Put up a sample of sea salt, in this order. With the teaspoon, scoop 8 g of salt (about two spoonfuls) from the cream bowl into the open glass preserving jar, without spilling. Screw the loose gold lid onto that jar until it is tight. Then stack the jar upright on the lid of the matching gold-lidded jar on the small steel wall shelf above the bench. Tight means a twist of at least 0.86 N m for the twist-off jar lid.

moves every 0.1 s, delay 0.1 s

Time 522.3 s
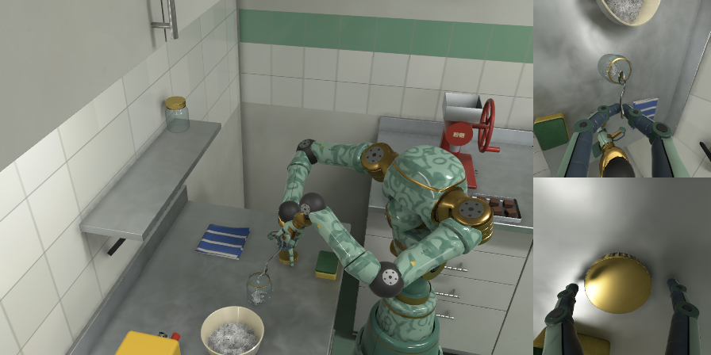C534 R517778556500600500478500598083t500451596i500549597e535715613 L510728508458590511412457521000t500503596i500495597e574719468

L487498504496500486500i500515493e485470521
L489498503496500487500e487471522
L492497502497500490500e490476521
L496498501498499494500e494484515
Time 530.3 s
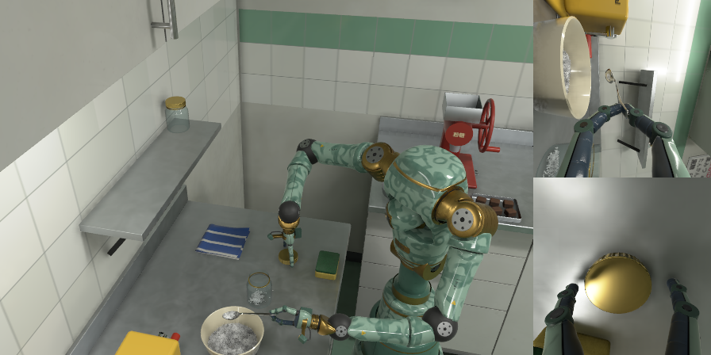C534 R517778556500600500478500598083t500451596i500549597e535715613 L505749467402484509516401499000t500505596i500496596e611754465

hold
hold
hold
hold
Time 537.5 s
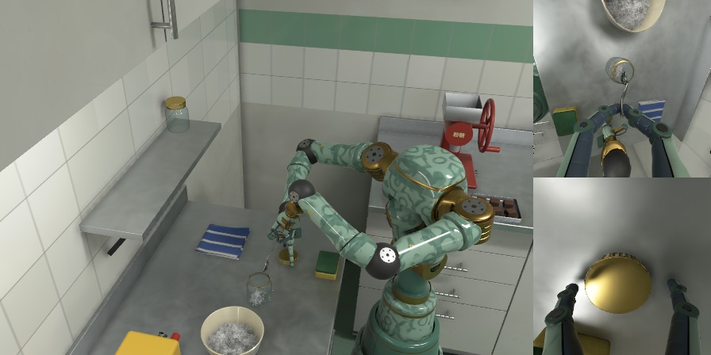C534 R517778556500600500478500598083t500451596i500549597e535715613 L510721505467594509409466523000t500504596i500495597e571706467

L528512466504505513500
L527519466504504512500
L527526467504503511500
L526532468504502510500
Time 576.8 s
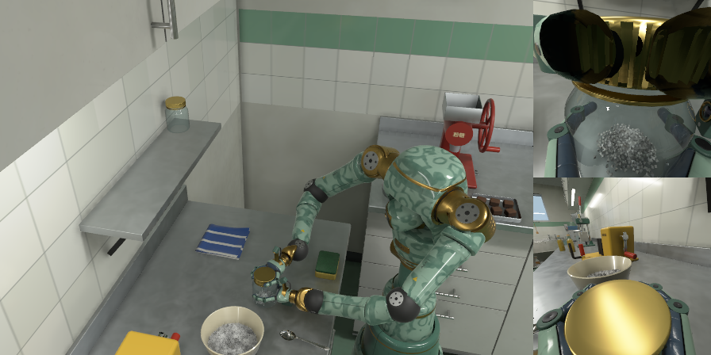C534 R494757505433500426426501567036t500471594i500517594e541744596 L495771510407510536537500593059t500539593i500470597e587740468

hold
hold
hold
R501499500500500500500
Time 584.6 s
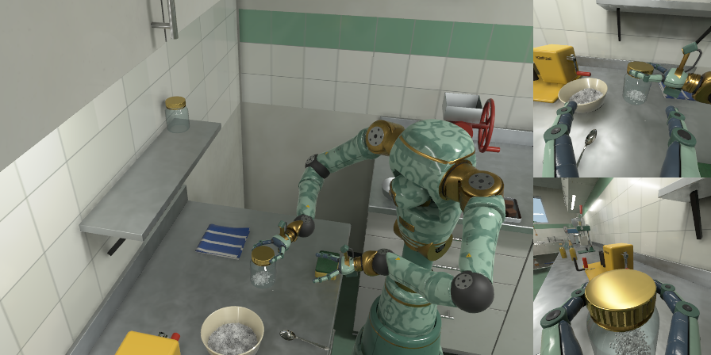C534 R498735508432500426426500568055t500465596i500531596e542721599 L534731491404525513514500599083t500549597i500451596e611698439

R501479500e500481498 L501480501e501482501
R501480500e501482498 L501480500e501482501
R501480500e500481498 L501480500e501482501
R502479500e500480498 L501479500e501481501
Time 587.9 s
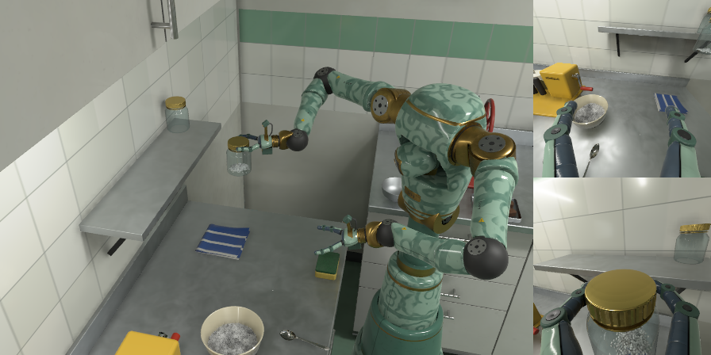C534 R478682572400500492492500600055t500465596i500531596e548655627 L534709492404525514514500599083t500549597i500451596e613676440

R492475542500512501500
R492475541500512500500
R493476539500512500500
R494479535500511500500
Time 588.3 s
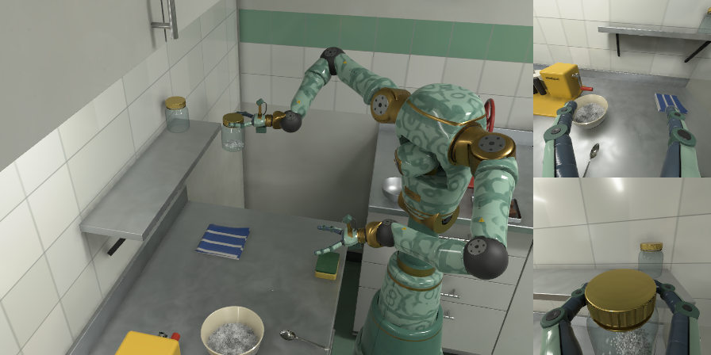C534 R474671590400500510510500600055t500465596i500531596e552640628 L534709492404525514514500599083t500549597i500451596e613676440

R495482528500509500500
R497487518500506500500
R499492510500503500500e502500501
hold
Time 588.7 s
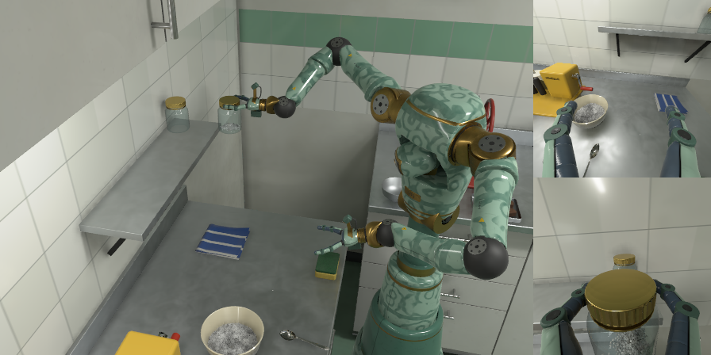C534 R470664603403500523523500597055t500465596i500531596e555634628 L534709492404525513514500599083t500549597i500451596e613676440

R502498501
hold
hold
hold
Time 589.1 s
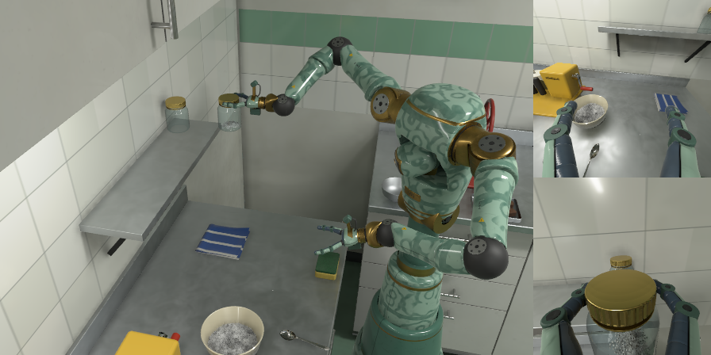C534 R470664604403500524524500597055t500465596i500531596e556634629 L534709492404525513514500599083t500549597i500451596e613676440

hold
hold
hold
hold
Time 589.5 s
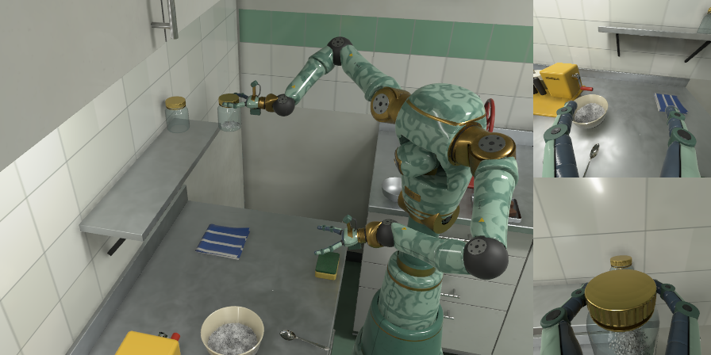C534 R470664604403500524524500597055t500465596i500531596e556634629 L534709492404525513514500599083t500549597i500451596e613676440

hold
hold
hold
hold
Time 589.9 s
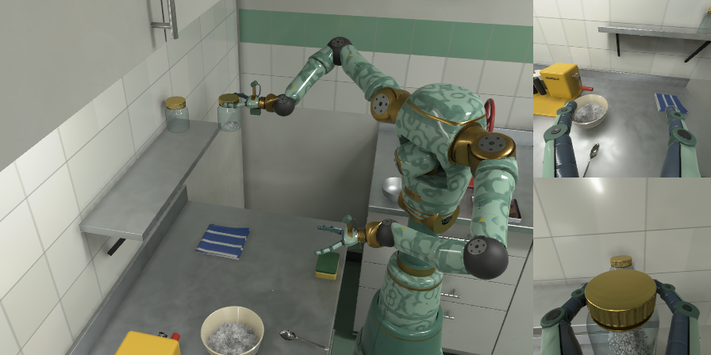C534 R470664604403500524524500597055t500465596i500531596e556634629 L534709492404525513514500599083t500549597i500451596e613676440

hold
hold
R498493501
R492486502
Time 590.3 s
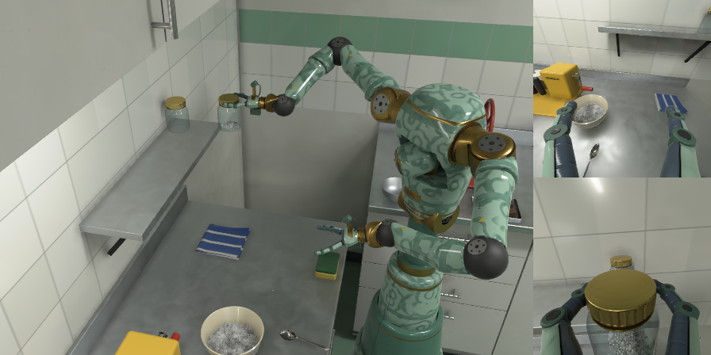C534 R470664604403500524524500597055t500465596i500531596e556634629 L534709492404525513514500599083t500549597i500451596e613676440

R486477503
R481471504
R478467505e492491492
R477467505e490481486
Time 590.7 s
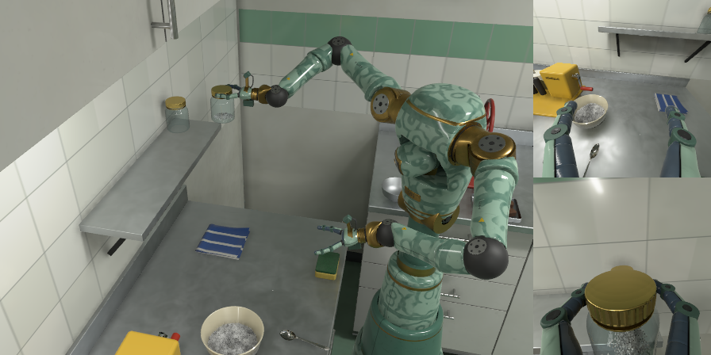C534 R464655605403500524524500597055t500465596i500531596e555634628 L534709492404525513514500599083t500549597i500451596e613676440

R477469505e488478482
R476473505e486480480
R475482506e482487479
R473491507
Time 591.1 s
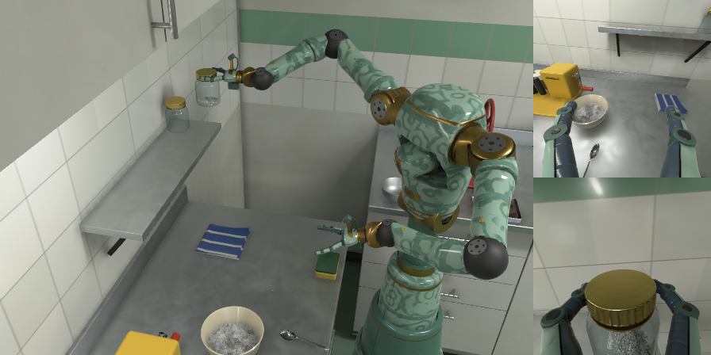C534 R452643607403500524524500597055t500465596i500531596e551625621 L534709492404525513514500599083t500549597i500451596e613676440

R472497507
R472500508
R473500508
R475500507
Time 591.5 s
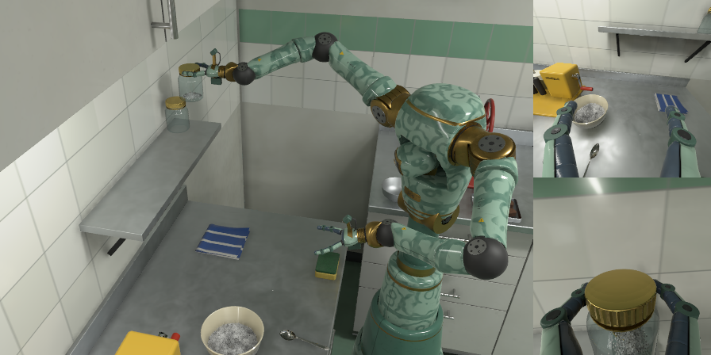C534 R439641610403500524524500597055t500465596i500531596e542626613 L534709492404525513514500599083t500549597i500451596e613676440

R480500505
R487502504
R493502503
R496503502
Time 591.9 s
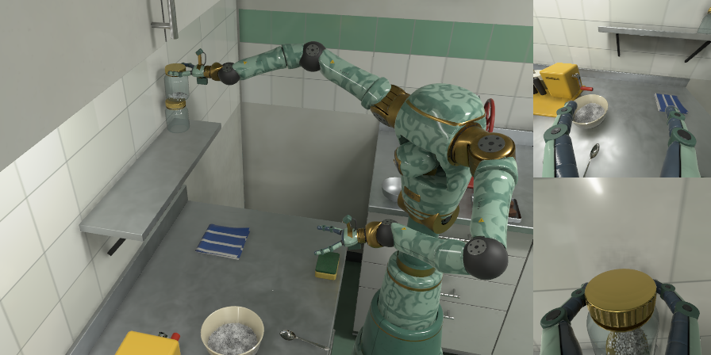C534 R429643613403500524524500597055t500465596i500531596e534630605 L534709492404525513514500599083t500549597i500451596e613676440

R497502501
R499501500
hold
hold
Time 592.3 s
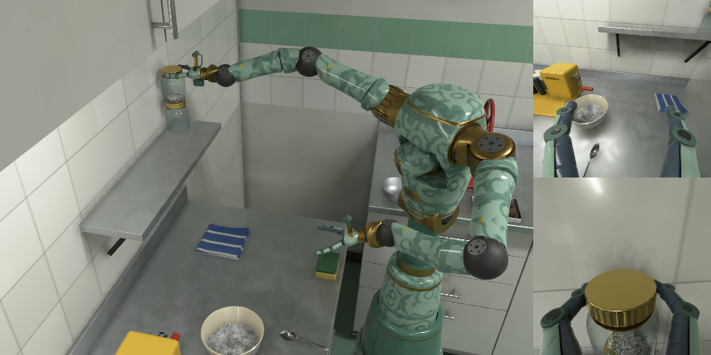C534 R427644613403500524524500597055t500465596i500531596e531633603 L534709492404525513514500599083t500549597i500451596e613676440

hold
hold
hold
R503497499
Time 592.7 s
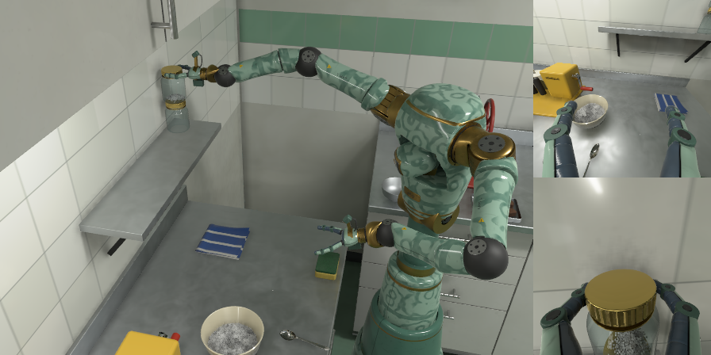C534 R427644613403500524524500597055t500465596i500531596e531633603 L534709492404525513514500599083t500549597i500451596e613676440

hold
hold
hold
R503499500
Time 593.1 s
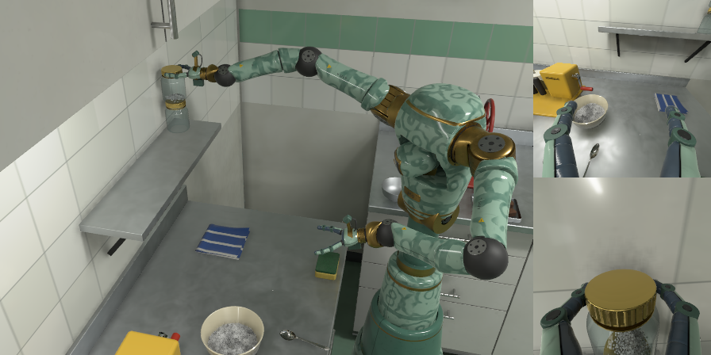C534 R427644613403500524524500597055t500465596i500531596e532633603 L534709492404525513514500599083t500549597i500451596e613676440

R503500500
R503500499
R503500499
R503500499
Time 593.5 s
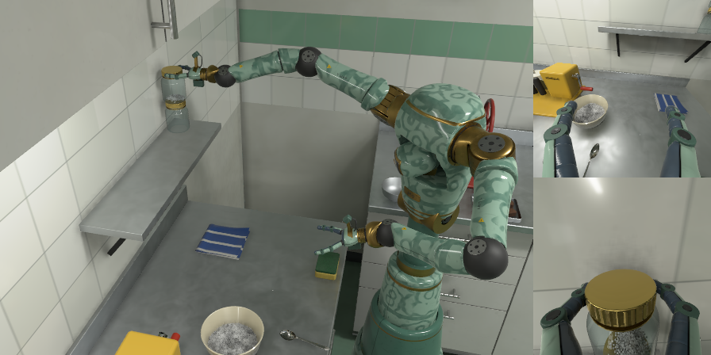C534 R427645613403500524524500597055t500465596i500531596e532633603 L534709492404525514514500599083t500549597i500451596e613676440

R503500500
R503500500
hold
R503500500
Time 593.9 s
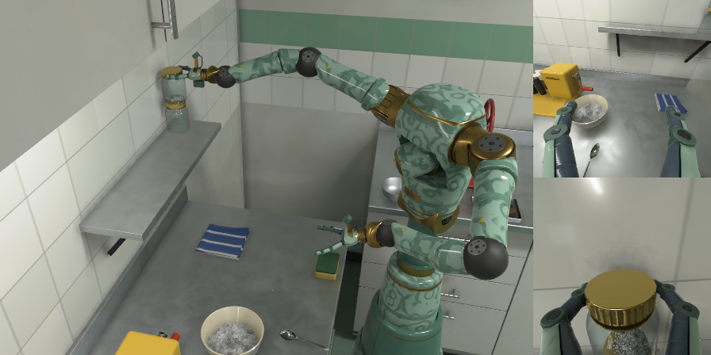C534 R427645613403500524524500597055t500465596i500531596e531633603 L534709492404525513514500599083t500549597i500451596e613676440

R503501500
hold
R502498500
hold
hold
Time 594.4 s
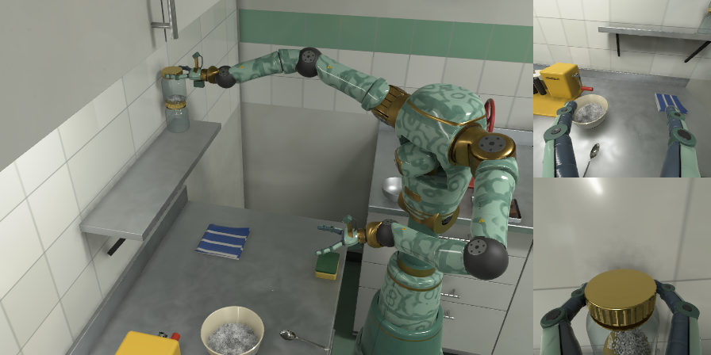C534 R427645613403500524524500597055t500465596i500531596e531633603 L534709492404525513514500599083t500549597i500451596e613676440

R503499499
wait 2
Rt500540487i500451472
Rt500520498i500473494
Rt500499500i500501500
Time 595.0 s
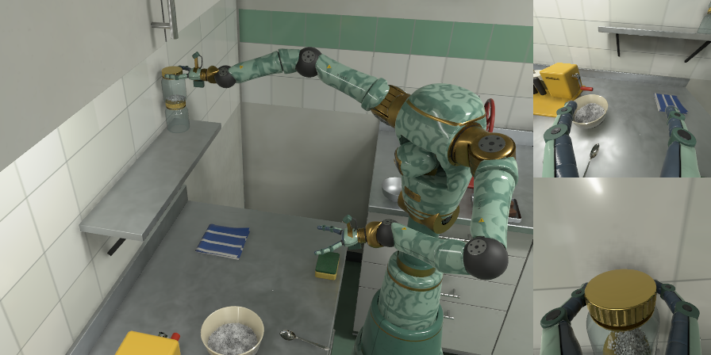C534 R427645613403500524524500597055t500465596i500531596e531633603 L534709492404525513514500599083t500549597i500451596e613676440

Rt500497500i500502500
Rt500495500i500503500
Rt500490499i500512500
Rt500489499i500514500
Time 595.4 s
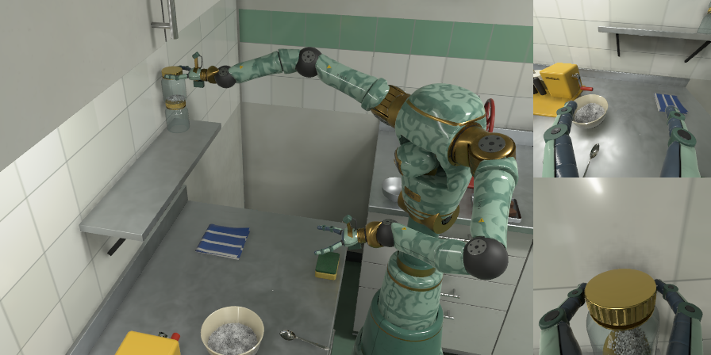C534 R427645613403500524524500597063t500461596i500535596e531633603 L534709492404525513514500599083t500549597i500451596e613676440

Rt500493500i500510500
Rt500498501i500503500
Rt500501501
hold
hold
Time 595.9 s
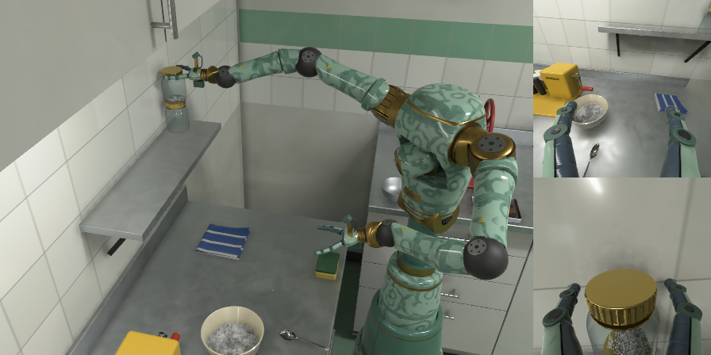C534 R427645613403500524524500597083t500453596i500547597e531633603 L534709492404525513514500599083t500549597i500451596e613676440

R506498499
R510498498
R515498496
R520498495
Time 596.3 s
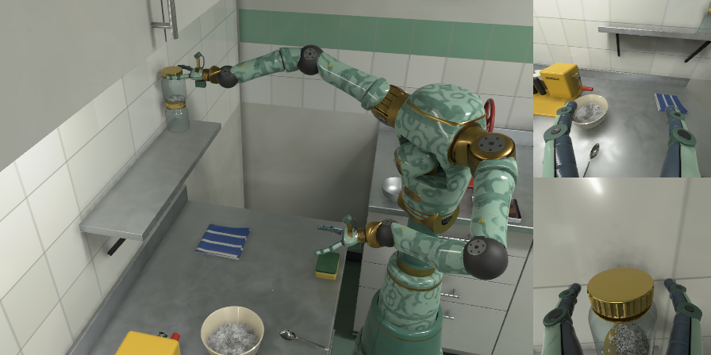C534 R429645613403500524524500597083t500453596i500547597e533632605 L534709492404525514514500599083t500549597i500451596e613676440

R527498493
R533498492
R538497490
R542497488e526484515
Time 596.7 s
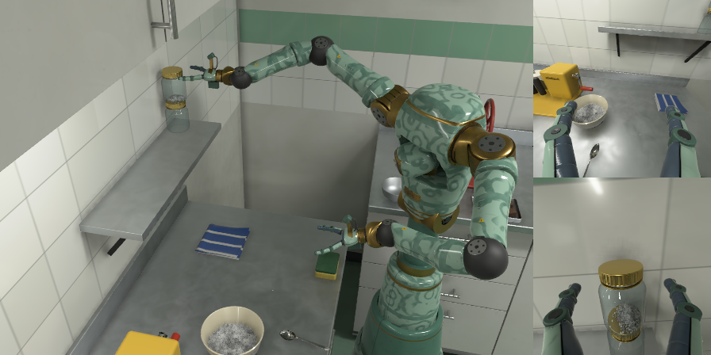C534 R440645610403500524524500597083t500453596i500546597e541628613 L534709492404525514514500599083t500549597i500451596e613676440

R544499488e526481511
R545502488e525483509
R545507488
R545511488
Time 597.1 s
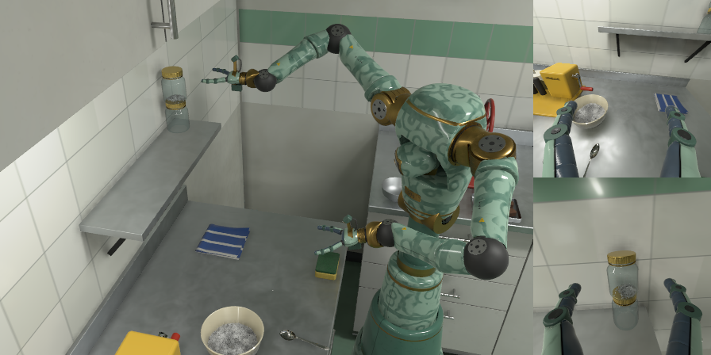C534 R459646606403500524524500597083t500453596i500546597e552621620 L534709492404525514514500599083t500549597i500451596e613676440

R544512488
R542512489
R534509491
R523506494
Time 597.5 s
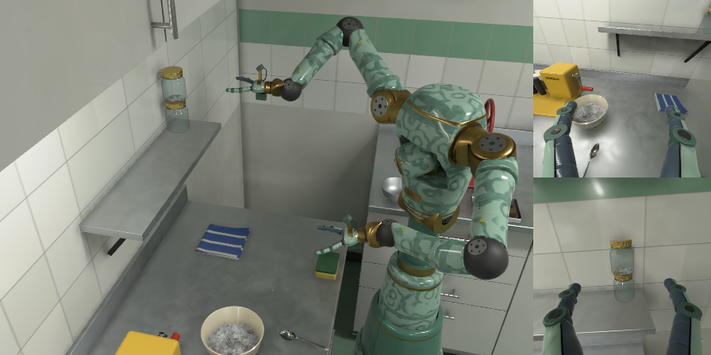C534 R477651601403500524524500597083t500453596i500546597e561617622 L534709492404525514514500599083t500549597i500451596e613676440

R512503497
hold
hold
hold
hold
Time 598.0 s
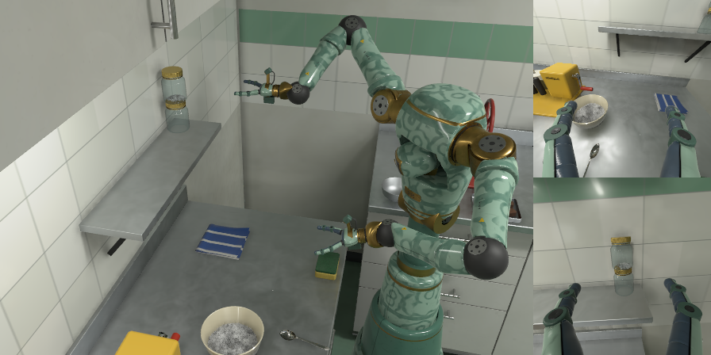C534 R481652600403500524524500597083t500453596i500546597e563616623 L534709492404525514514500599083t500549597i500451596e613676440

hold
hold
R501500500
hold
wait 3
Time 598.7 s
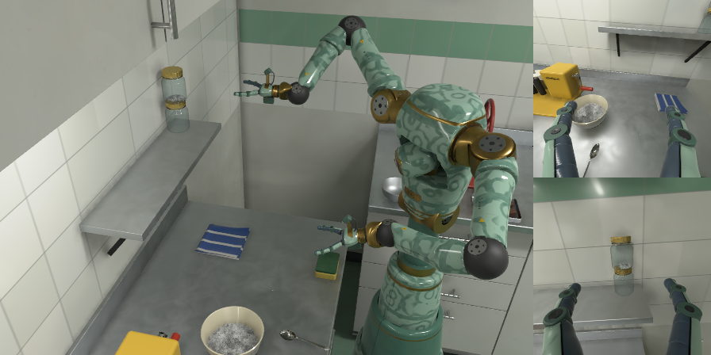C534 R480653600403500524524500597083t500453596i500546597e563616623 L534709492404525513514500599083t500549597i500451596e613676440

hold
hold
hold
hold
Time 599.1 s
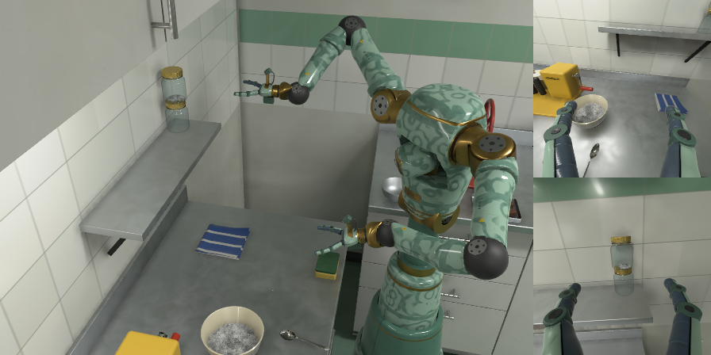C534 R480653600403500524524500597083t500453596i500546597e563616623 L534709492404525513514500599083t500549597i500451596e613676440

hold
hold
hold
hold
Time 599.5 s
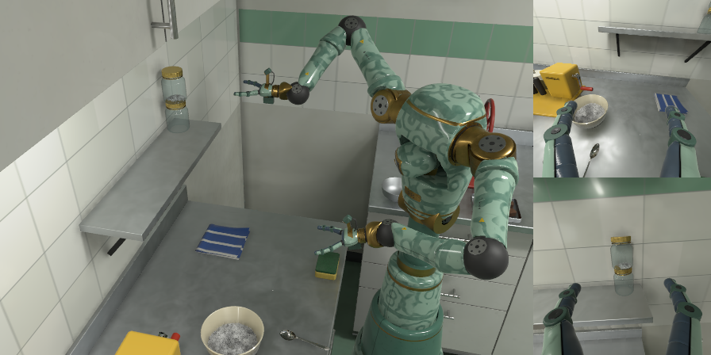C534 R480653600403500524524500597083t500453596i500546597e563616623 L534709492404525513514500599083t500549597i500451596e613676440

done
